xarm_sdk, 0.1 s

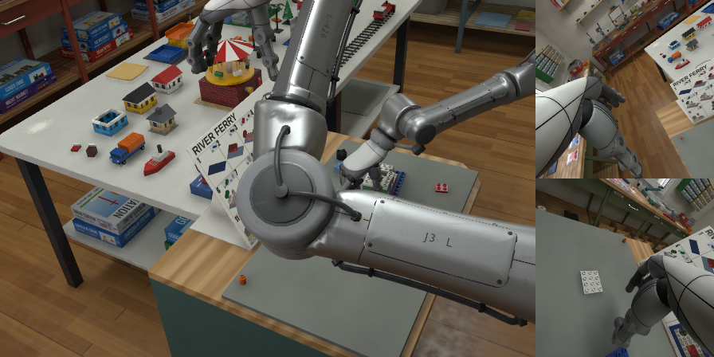R 571 -337 108, 0 0 -100, 70 71 0, 30, tips 14 18 125, 17 82 124, 7 47 80, -10 43 71. L 675 -5 599, 0 0 -100, -100 0 0, 104, tips 9 10 133, 25 -112 135, 6 -113 135, -11 -113 131. Base. Camera 293 661 957, 37 -71 -60, -90 -42 -6
right.set_servo_cartesian([570.9, -337.4, 107.6, 179.9, 0.2, 135.2])
right.set_gripper_position(245)
right.move_thumb(14.2, 18.2, 124.5)
right.move_index(16.6, 82.0, 124.5)
right.move_middle(6.7, 46.7, 80.1)
right.move_ring(-10.3, 43.2, 70.7)
left.set_servo_cartesian([674.6, -4.8, 598.9, 179.9, 0.2, -90.0])
left.set_gripper_position(850)
left.move_thumb(8.8, 9.9, 133.1)
left.move_index(24.9, -112.5, 134.8)
left.move_middle(6.5, -112.5, 135.3)
left.move_ring(-11.4, -113.3, 131.3)
base.move(0.0, 0.0, 0.0)

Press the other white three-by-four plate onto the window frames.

right.set_servo_cartesian([575.0, -306.2, 101.4, 179.9, 0.2, 150.3])
right.set_gripper_position(255)
right.move_thumb(14.5, 17.9, 123.0)
right.move_index(16.2, 83.8, 124.1)
right.move_middle(6.4, 46.7, 80.8)
right.move_ring(-10.3, 43.2, 70.9)
left.set_servo_cartesian([674.7, -4.7, 598.6, 179.9, 0.1, -90.0])
